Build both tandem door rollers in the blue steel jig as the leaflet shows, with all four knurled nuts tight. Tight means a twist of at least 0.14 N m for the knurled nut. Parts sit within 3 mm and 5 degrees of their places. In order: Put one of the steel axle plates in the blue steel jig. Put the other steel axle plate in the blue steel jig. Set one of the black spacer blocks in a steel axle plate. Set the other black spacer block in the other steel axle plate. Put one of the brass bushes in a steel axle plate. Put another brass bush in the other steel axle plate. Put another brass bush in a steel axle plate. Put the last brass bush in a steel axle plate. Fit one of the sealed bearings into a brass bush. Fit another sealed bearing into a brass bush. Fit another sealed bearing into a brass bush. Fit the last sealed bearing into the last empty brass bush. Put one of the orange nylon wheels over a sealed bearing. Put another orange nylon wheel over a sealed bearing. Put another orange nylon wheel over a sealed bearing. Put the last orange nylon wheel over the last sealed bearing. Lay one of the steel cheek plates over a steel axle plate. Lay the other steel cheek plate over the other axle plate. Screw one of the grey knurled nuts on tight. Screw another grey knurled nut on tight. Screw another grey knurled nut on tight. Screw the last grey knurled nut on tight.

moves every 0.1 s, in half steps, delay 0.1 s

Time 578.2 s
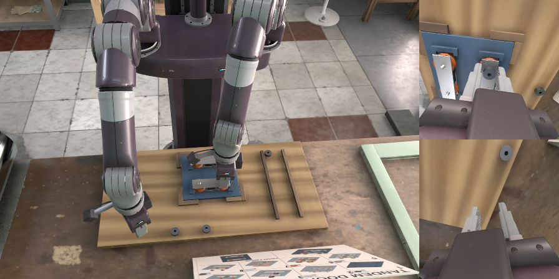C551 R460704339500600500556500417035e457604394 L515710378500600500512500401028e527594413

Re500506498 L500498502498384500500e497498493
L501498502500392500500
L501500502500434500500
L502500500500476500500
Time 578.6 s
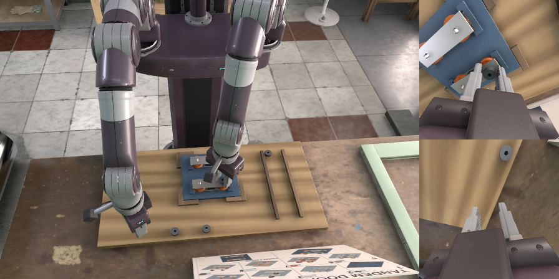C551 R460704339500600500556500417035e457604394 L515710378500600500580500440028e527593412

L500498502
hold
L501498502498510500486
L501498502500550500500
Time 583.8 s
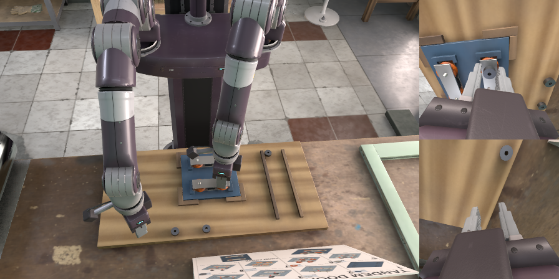C551 R460704339500600500556500417035e457604394 L515711378500600500490500400028e527594413

L501500502498386500500
L501498502500386500500
L500498500500400500485
L500498500498480500500
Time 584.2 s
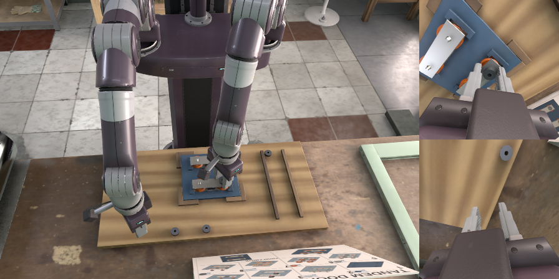C551 R460704339500600500556500417035e457604394 L515711378500600500569500427027e527594413

L501498502500568500500
L501498504500610500500
L501498502500616500492
L501498502500616500500
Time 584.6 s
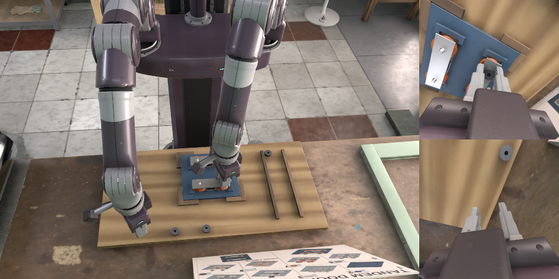C551 R460704339500600500556500417035e457604394 L515711378500600500528500404020e527594413

L501498504502616500500
L501498504502616500500
L501498504502616500500
L501498504500616500500
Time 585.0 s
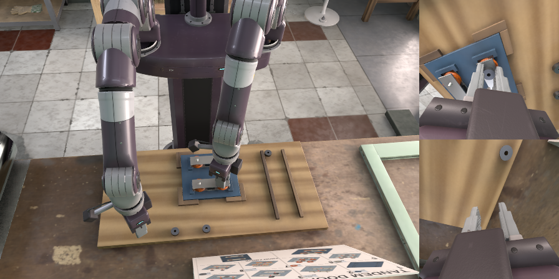C551 R460704339500600500556500417035e457604394 L515711377500600500444500417020e527594413

L501498504500616500500
L501498504502616500500
L501498504502616499500
L501498504500616498500
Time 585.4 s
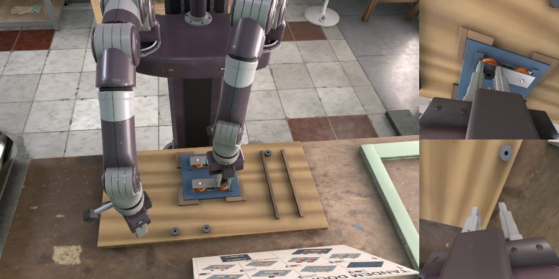C551 R460704339500600500556500417035e457604394 L515711378500600500401500490020e527594413

L501498502500616500500
L501500502502616500500
L501500502502616500500
L501498504500616500500
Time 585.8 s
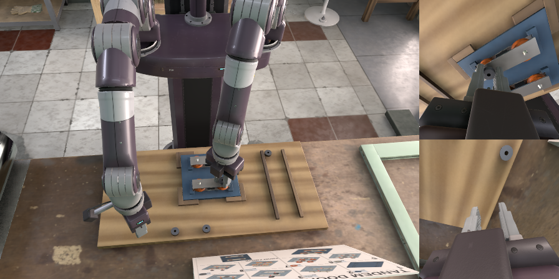C551 R460704339500600500556500417035e457604394 L515711378500600500428500570020e527594412

L501498504500616500500
L501498504500616500500
L501498504500612500500
L501498502500490500500
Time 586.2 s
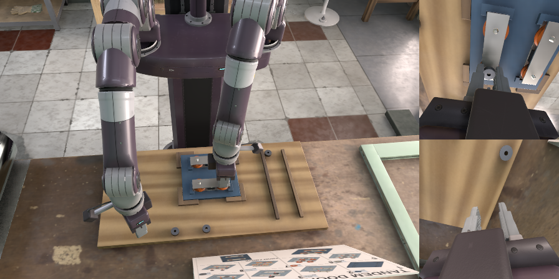C551 R460704339500600500556500417035e457604394 L515711378500600500506500600020e527594413

hold
hold
hold
hold
L499498504500534500500
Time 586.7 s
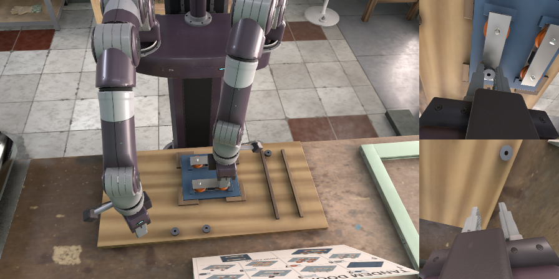C551 R460704339500600500556500417035e457604394 L515711378500600500492500600020e527594413

L499498504500568500500
L499498504500572500500
L501498504500562500500
L501498504500548500500
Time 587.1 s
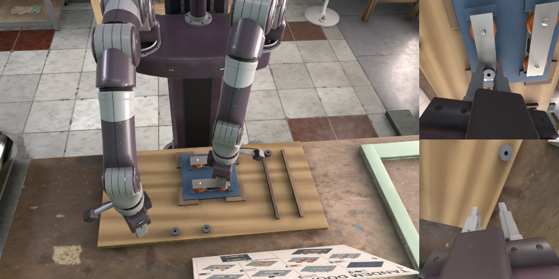C551 R460704339500600500556500417035e457604394 L515711378500600500528500596021e527594413

L501498502502534500500
L501498502500524500500
L501498502500516500500
L501498502500508500500
